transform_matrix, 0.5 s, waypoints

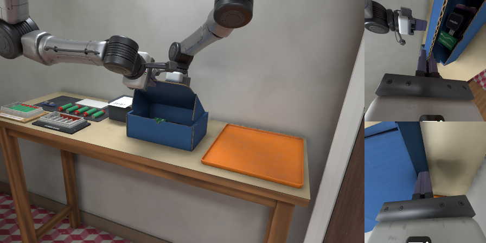R 473 51 920, -25 2 -97, 97 -1 -25, 0. L 283 53 1030, 84 0 -54, -54 0 -84, 2. Base. Camera -431 -326 1228, 87 33 -37, 37 -93 5
right matrix: 0.014 0.967 -0.254 0.473 1.000 -0.010 0.018 0.051 0.015 -0.254 -0.967 0.920; gripper: 0.000
left matrix: 0.003 -0.535 0.845 0.283 -1.000 -0.002 0.002 0.053 0.001 -0.845 -0.535 1.030; gripper: 0.002
base: 0.000 0.000 0.000

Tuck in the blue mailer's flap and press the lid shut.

right matrix: -0.004 0.966 -0.259 0.466 1.000 0.004 0.000 0.053 0.001 -0.259 -0.966 0.895
left matrix: 0.001 0.008 1.000 0.292 -1.000 0.000 0.001 0.054 0.000 -1.000 0.008 1.015; gripper: 0.000
